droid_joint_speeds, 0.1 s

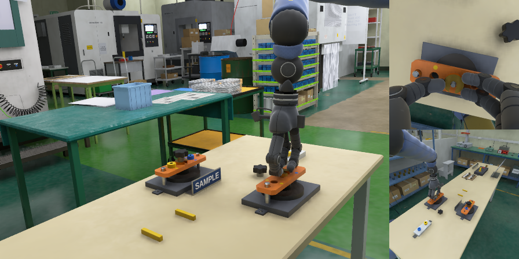R joints 107 36 -117 121 -66 0 -68, 656 -142 70, 6 4 -100, -51 -86 -6, 27, tips 0 -27 159, 15 22 160, -15 23 161. Torso joints 681. Base. Camera 833 729 417, 5 -97 -25, -100 -3 -6

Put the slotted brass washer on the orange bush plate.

[-0.03, -0.01, -0.01, -0.02, 0.01, -0.03, -0.01, 0.92, 0.000, 0.000, 0.000, 0.000, 0.000, 0.000, 0.000, 0.000, 0.000, 0.000, 0.000, 0.000, 0.00]
